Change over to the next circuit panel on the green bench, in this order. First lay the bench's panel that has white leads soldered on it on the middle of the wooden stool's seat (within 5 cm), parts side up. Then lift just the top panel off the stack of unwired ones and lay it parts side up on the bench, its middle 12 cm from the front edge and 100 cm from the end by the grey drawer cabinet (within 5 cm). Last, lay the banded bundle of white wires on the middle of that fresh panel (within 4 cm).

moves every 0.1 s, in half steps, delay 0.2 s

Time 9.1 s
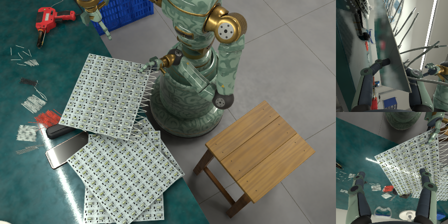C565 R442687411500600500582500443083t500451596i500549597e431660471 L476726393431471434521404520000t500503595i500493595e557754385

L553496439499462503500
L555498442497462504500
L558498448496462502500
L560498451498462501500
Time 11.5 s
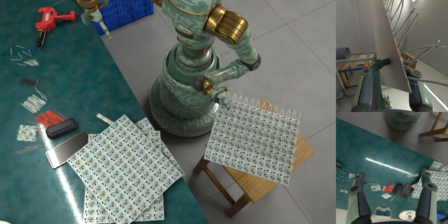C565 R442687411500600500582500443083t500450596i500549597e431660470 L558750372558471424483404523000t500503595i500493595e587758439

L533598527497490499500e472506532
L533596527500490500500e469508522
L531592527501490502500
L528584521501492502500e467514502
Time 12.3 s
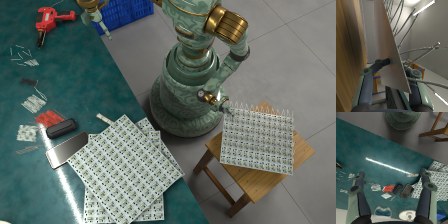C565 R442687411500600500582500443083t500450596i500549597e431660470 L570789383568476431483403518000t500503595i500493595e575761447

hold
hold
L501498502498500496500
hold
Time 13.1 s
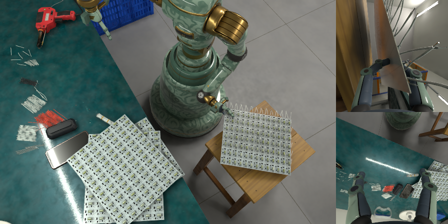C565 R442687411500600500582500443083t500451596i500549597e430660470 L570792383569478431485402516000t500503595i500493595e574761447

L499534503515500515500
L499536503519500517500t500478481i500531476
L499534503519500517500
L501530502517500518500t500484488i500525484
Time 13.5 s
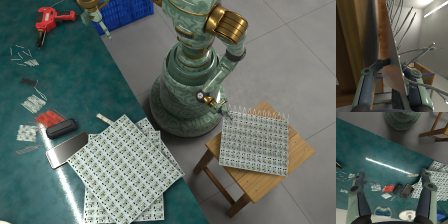C565 R442687411500600500582500443083t500451596i500549597e431660470 L570799383570492429494400506000t500502594i500495595e573762448

L500524500512500514500t500495497i500510496
L500516500510500510500t500502501i500499500
Lt500504501i500498500
Lt500506500i500496499
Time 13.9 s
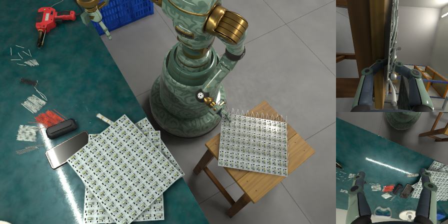C565 R442687411500600500582500443083t500450596i500549597e431660470 L570806383571508430506400495000t500501594i500494596e573761449

Lt500512502i500492500
Lt500511502i500492500
L501500502i500493500
L498500501501500502500t500506500i500497500
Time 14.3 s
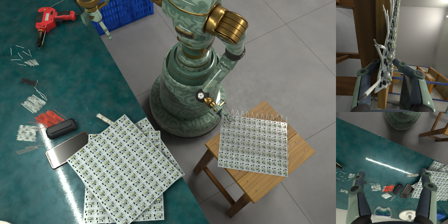C565 R442687411500600500582500443083t500450596i500549597e431660470 L570806383570510430507401493014t500510595i500486596e573761449

L491498500505500504500t500504500
L480498502507500508500
L465498503515500515500
L451494502520502519500
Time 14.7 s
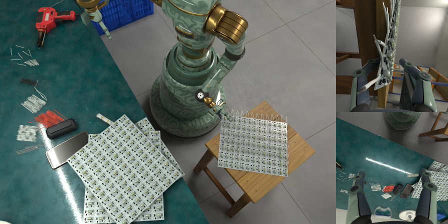C565 R442687411500600500582500443083t500450596i500549597e431660470 L568806383570513430509401491026t500518596i500481596e572761449

L447488495520506519500
L452482483515512515500
L461472467508522507500
L471462452500530500500
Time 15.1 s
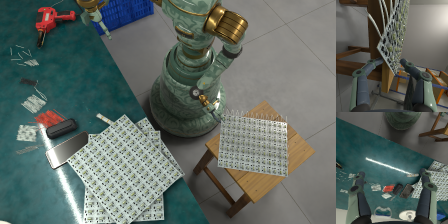C565 R442687411500600500582500443083t500450596i500549597e431660470 L558805383565531431521405478026t500518596i500481596e569761451

L476458445495534496500
L478456439494536494500
L478456439494538494500
L479456441495538496500t500496500i500504500
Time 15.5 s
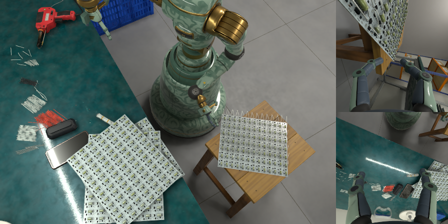C565 R442687411500600500582500443083t500451596i500549597e431660470 L551797372549531418515405473026t500518596i500481596e575762446

L479456441495536496500
L477456442494536494500t500496500
L475454443494536494500t500497500i500504500
L475454446495536496500t500494499i500508498
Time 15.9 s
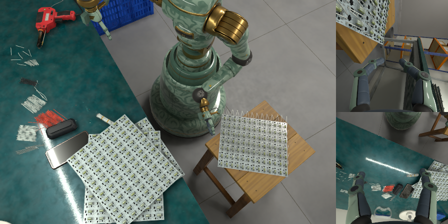C565 R442687411500600500582500443083t500450596i500549597e430660470 L546788359526526407504403474020t500515596i500484596e582761438

L475456446495536496500t500499500i500502500
L475454446493536495500t500494498i500508497
L476452445493536495500t500502501i500498502
L479450445495536496500
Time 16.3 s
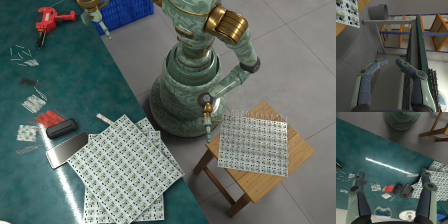C565 R442687411500600500582500443083t500450596i500549597e431660470 L539778347500522402493403478011t500511596i500489596e589758426

L482448446495536496500i500496502
L483446445494536497500
L485444444493536495500
L488442445493536495500
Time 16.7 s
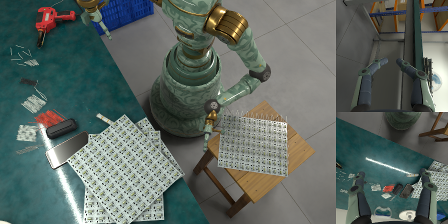C565 R442687410500600500582500443083t500450596i500549597e431660470 L534767335475518405485402486013t500512597i500488597e597750411

L488442449494536494500
L489442451494536494500
L490440453494536494500
L491442455494536494500
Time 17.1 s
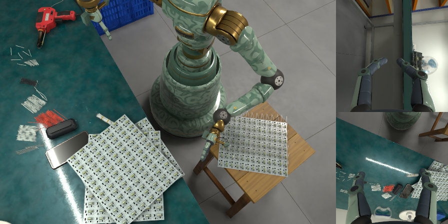C565 R442687410500600500582500443083t500450596i500549597e430660471 L531755323451515414478403495014t500513597i500487597e602737396

L488446458495536491500
L486450462495534491500
L482458467495534491500
L480466472495536491500
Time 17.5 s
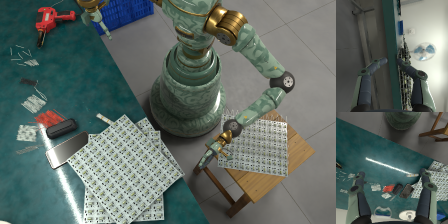C565 R442687410500600500582500443083t500450596i500549597e431660471 L528744313431516430473404506014t500513597i500487597e603723385

L479472475496536489500
L478474476496534489500
L476478477496534489500
L471488481498536488500
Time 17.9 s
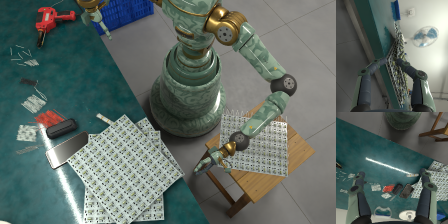C565 R442687410500600500582500443083t500450596i500549597e431660471 L523737307416519449469406516014t500513597i500487597e597717377

L471496484498536488500
L469502485498536488500
L467504486498534488500
L468504488499534487500
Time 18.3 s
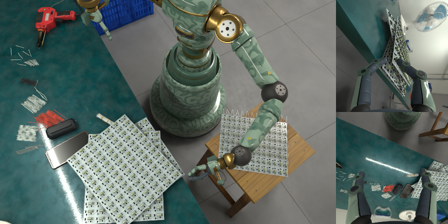C565 R442687410500600500582500443083t500450596i500549597e431660471 L517736303408527472466410526014t500513597i500487597e585719369

L473504492499530489500
L478504494500522491500
L490502499500512496500
L496498502
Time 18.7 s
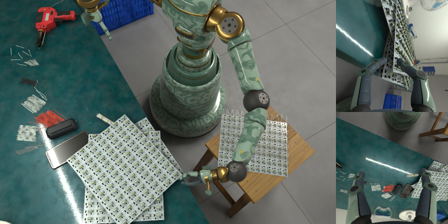C565 R442687410500600500582500443083t500450596i500549597e431660471 L511738300406534493465413535014t500513597i500487597e569718363

hold
hold
hold
hold
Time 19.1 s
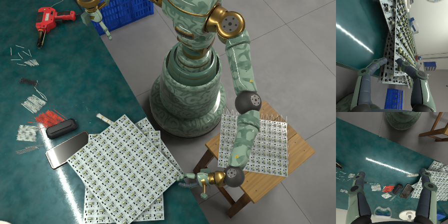C565 R442687410500600500582500443083t500450596i500549597e431660471 L510738299407536497466413536014t500513597i500487597e567717362

L501496506
L499496507
hold
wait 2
R501502497500504500500t500508500i500488500 L496498505
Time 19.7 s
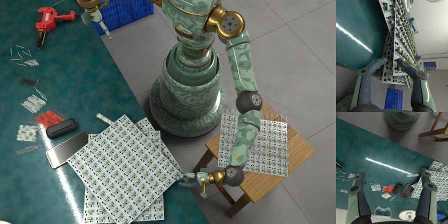C565 R442687410500600500582500443083t500450596i500549597e431660471 L510738300407536496466413536014t500513597i500487597e568717362

R501508490500510500500t500512500 L492498507
R502514478500518500500t500511499i500490499 L486498508
R500518468500524500500t500509499i500490499 L482498510
R500524459500532500500t500507500i500489500 L480498509
R500528454498536501500t500506500i500488500 L482498510t500494500i500506500
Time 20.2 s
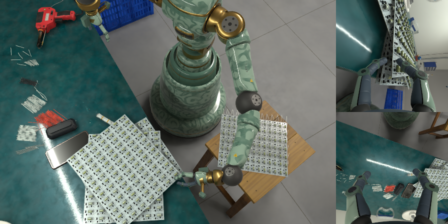C565 R442689407500600500576500435063t500463596i500536597e431660467 L508738301407536496466413536014t500513597i500487597e567718362

R501530452498538501500t500505500i500489500 L489496506
R502528451500538500500t500505500i500495500 Lt500494500i500506500
R501528452500538500500t500507500i500495500e518500449 Lt500494500i500506500
R501530452500538500500t500508500 L500498504t500495500i500506500
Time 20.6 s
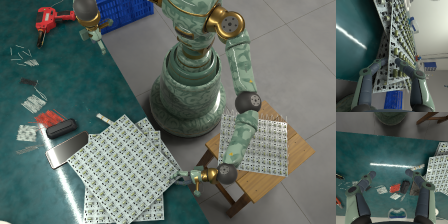C565 R442695396500600500556500417043t500470596i500524597e433660457 L505738301407536496466413536005t500508597i500492597e567718362

R502528453500538500500t500501500i500492499 Lt500494497i500509495
R501530452498538501500t500509498i500482494 Lt500485490i500523484
R502532453498538501500t500504500i500495499 L503494505t500477481i500532470
R501534456500538500500t500502500i500506501 L507492505501500502500t500477481i500532468
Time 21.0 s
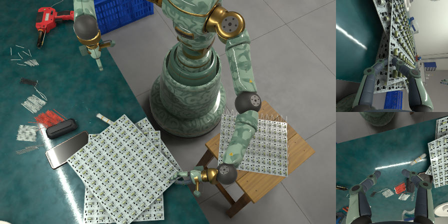C565 R442701385500600501530501405030t500476596i500518596e437661447 L505738301407536496466413536000t500504597i500495597e567718362

R500536459499538498500 L516492509503500505500t500484489i500527479
R500540459497538499500e520522453 L525492512508500510500t500484488i500528476
R501542461500538500500 L534494516513498516500t500482486i500531472
R501542461500538500500 L538494520516498521500t500484489i500528476
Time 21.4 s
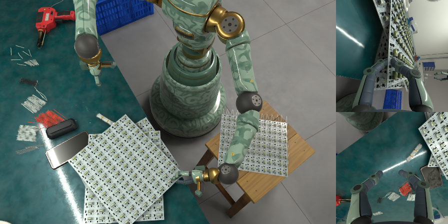C565 R442709375500600500502500400028t500480596i500518596e440665438 L507737302406533497468412534000t500502595i500495596e570719363

R501542461500538500500e515546453 L538496520517498523500t500482486i500530472
R500542463498538501500 L536498519518498524500t500480484i500532469
R499544464498536501500 L530500518519498526500
R501540465500534500500 L528502517519496526500
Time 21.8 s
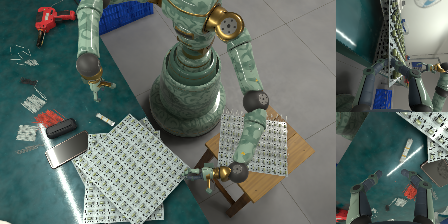C565 R442719366500600500474500403030t500480596i500520596e444673428 L515736305402519499481404523000t500502595i500496596e577722367

R502534471500530500500 L525504516519496526500
R500526479500524500500 L522504515519498526500t500484488i500526479
R500514491 L514504513517498523500t500494497i500510495
R500504500500504500500 L508506510511498517500t500501500i500499501
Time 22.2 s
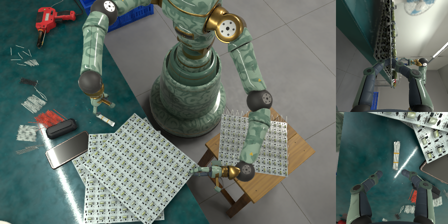C565 R443727358500600500452500413030t500480596i500520596e449680421 L521737308400500498500400508000t500502595i500496595e580727370

L504502507506500511500t500502500i500497501
L501498506502500504500t500504500i500495500
Lt500508500i500493500
Lt500507501i500493500
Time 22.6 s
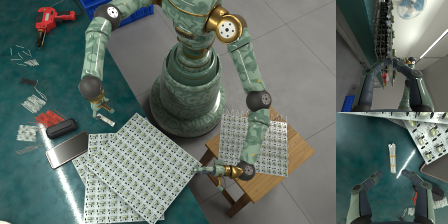C565 R442728357500600500448500414030t500480596i500520596e450681420 L522738309401489497511401501000t500505595i500494597e580729371

L499498503i500496501
hold
R499498507 Lt500501500
R500496509
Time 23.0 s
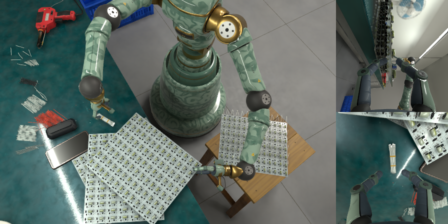C565 R442728357500600500448500414030t500480596i500520596e450681420 L522738309401489497511401501014t500512596i500487597e580729371

hold
hold
hold
R500504504t500502500i500497500 L496496509t500502500i500498499
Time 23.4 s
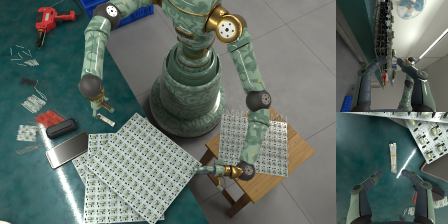C565 R442728357500600500448500414030t500480596i500520596e449681421 L522738309401489497510401501015t500513596i500487597e580729371

R500512504t500507499i500489498 L492496514
R497520504t500503500i500496500 L486498519i500498500
R497528504t500499501i500501501 L479496523500502500500
R497536504 L479496523
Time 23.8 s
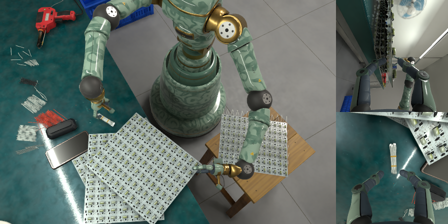C565 R442731357500600500448500414019t500484596i500514596e449682420 L520738311401490497510401501018t500515596i500486596e582729372

R497540504 L482496521
R498538505 L490498515
R500532504t500506500i500494500 Lt500496500i500505500
R500526504
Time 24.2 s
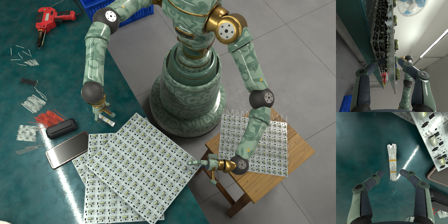C565 R442739357500600500449500414026t500481597i500517597e448686420 L517738314401490497510401500019t500515596i500485597e583730373

R499518503t500506500i500494500 Lt500496501i500506500
R500510504t500503499i500497499 Lt500496501i500506500
R500502504t500508497i500489496 Lt500495500i500506500
Rt500514494i500480491 Lt500494500i500506500
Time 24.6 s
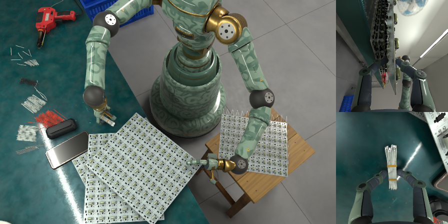C565 R442743357500600500448500414013t500488597i500512597e447689420 L517738314401490497510401500008t500510597i500491597e583730373

Rt500518490i500473484 Lt500494500
Rt500517491i500475485 Lt500496498i500508496
R500492504t500515492i500477487 L500492504499500503500t500487491i500522485
R500482504t500514493i500479488 L502488504499500507500t500479484i500532472
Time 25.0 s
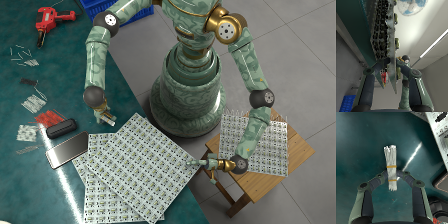C565 R442743357500600500449500414008t500491595i500509596e447689420 L517738314401490497510401500000t500505597i500494598e583730373

R499468510i500480489 L504480503500500512500t500477481i500533468
R496456514t500513494 L505474504499500514500t500479484i500528477
R495442519i500481490 L505470504499500519500t500485490i500519488
R494436522 L506466503500500521500t500488492i500516491
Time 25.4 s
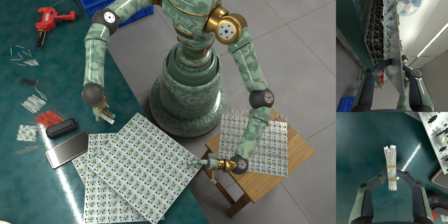C565 R441738358500600500448500414008t500491596i500509596e446685421 L517735314402482497518402501000t500504596i500497595e583731374

R494440522 L506468503500500521500t500485490i500520488
R495450519t500513494i500482491 L505472504499500519500t500483488i500525483e493502495
R496470514t500512494 L502482504t500481487i500529479
L500492504498500505500t500479485i500531475
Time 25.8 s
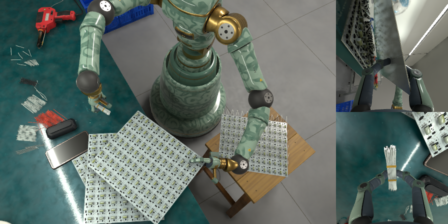C565 R440725362500600500448500414008t500490596i500509596e444678425 L519729314405469498531405501000t500504595i500495596e583731374

Ri500483491 Lt500478482i500533471
L499496503500500504500
Li500533472
hold
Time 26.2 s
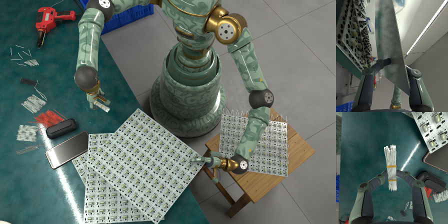C565 R440724362500600500448500414008t500491596i500509596e444678426 L519728314405468498532405501000t500503595i500495595e583731374

hold
hold
L498496505
L497494504
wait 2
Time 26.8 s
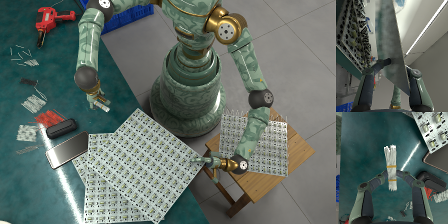C565 R440724362500600500448500414008t500491596i500509596e444678426 L519728314405468498532405501000t500503595i500495595e583731374

hold
R498496513498496501500 L493496516
R492492523498492501500 L484498529
R485484538500484500500 L474498548500502500500
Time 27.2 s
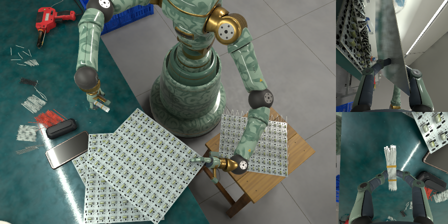C565 R440724362500600500449500414008t500491596i500509596e443677427 L518728314405468498532405501000t500503595i500495595e584732374

R480480550500476500500e472480541 L462496564
R475476562499470498500e467476552 L451498582500502500500
R471472571499464498500 L446498592498504501500
R470472574500462500500 L441498596
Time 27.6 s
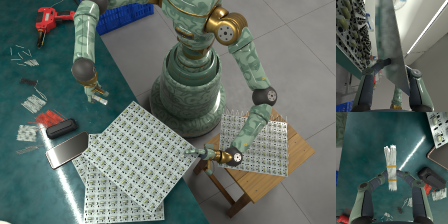C565 R436721371500600500461500408008t500491596i500509596e437673436 L512728325405469499531405500000t500503595i500495595e589733379

R471474571500462500500 L441498596499502503500
R472478566500462500500 L442500598501502502500
R473484563500464500500 L442500598501504502500
R476490556500464500500 L441498596499504503500
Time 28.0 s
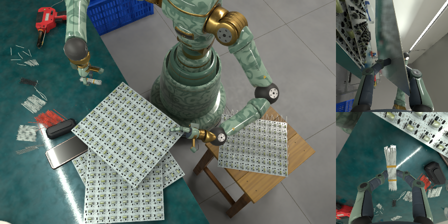C565 R430716385500600500488500401008t500491596i500509596e429670451 L499729345405469500531405500000t500503595i500495595e591738384

R479494553500462500500e486502544 L441498596
R480496550500462500500 L443500595499504503500
R480496550500462500500 L443500595
R481496549500462500500 L443500595t500478481i500532473
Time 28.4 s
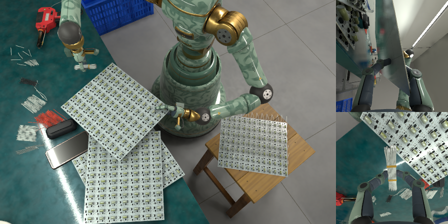C565 R424714397500600500516500401008t500491596i500509596e425671462 L486729366405470502530405499000t500503595i500495595e586746388

R481496549500464500500 L443500595499502503500
R481496549501464502500 L443498595499504503500
R481496549500462500500 L443500595
R482496546500464500500 L443504595501504502500
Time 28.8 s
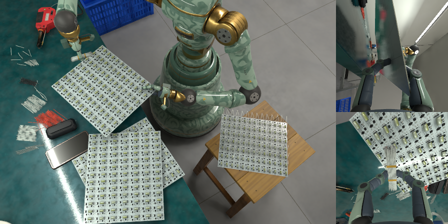C565 R420714407500600500543500410008t500491596i500509596e422674472 L474730386405470504530405499000t500503595i500495595e575754391

R483498544500466500500 L445506594
R486496537500470500500 L447510591499504503500
R490496531500478500500e500504521 L449512585
R495496516501488502500 L458512573500502500500
